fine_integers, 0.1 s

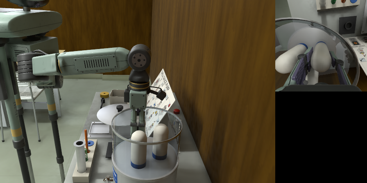R 742 -246 240, 0 0 -100, -20 98 0, 47. Base. Camera 930 -914 670, -25 88 -39, 96 28 2
74250,-24587,23983,-3095,31257,10,4709,0,0,0

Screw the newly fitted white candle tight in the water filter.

74249,-24588,23983,4423,31096,8,3833,-4,-10,0
